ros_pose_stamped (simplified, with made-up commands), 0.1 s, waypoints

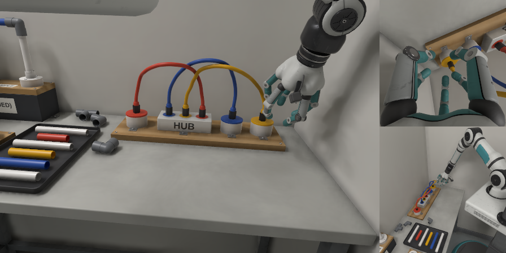R 677 -120 123, 34 28 -90, 68 58 44, 53, tips 0 -38 147, 35 -11 147, 11 32 144, -13 30 144, -35 -11 147. Base. Camera 42 -190 321, 82 42 -39, 47 -88 4
pose: {position: {x: 0.6774, y: -0.1205, z: 0.1228}, orientation: {x: 0.409, y: 0.884, z: 0.204, w: 0.098}}
gripper: {position: 0.0531}
thumb: {thumb_x: 0.0000, thumb_y: -0.0375, thumb_z: 0.1467}
index: {index_x: 0.0352, index_y: -0.0113, index_z: 0.1467}
middle: {middle_x: 0.0111, middle_y: 0.0320, middle_z: 0.1438}
ring: {ring_x: -0.0129, ring_y: 0.0296, ring_z: 0.1443}
little: {little_x: -0.0349, little_y: -0.0112, little_z: 0.1466}
base: {forward: 0.0000, left: 0.0000, turn_left: 0.000}

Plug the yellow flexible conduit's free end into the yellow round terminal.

pose: {position: {x: 0.6113, y: -0.1560, z: 0.1328}, orientation: {x: 0.408, y: 0.885, z: 0.204, w: 0.096}}
gripper: {position: 0.0697}
thumb: {thumb_x: 0.0000, thumb_y: -0.0428, thumb_z: 0.1467}
index: {index_x: 0.0412, index_y: -0.0129, index_z: 0.1467}
middle: {middle_x: 0.0240, middle_y: 0.0353, middle_z: 0.1465}
ring: {ring_x: -0.0252, ring_y: 0.0352, ring_z: 0.1469}
little: {little_x: -0.0414, little_y: -0.0128, little_z: 0.1465}
base: {forward: 0.0001, left: 0.0003, turn_left: 0.000}
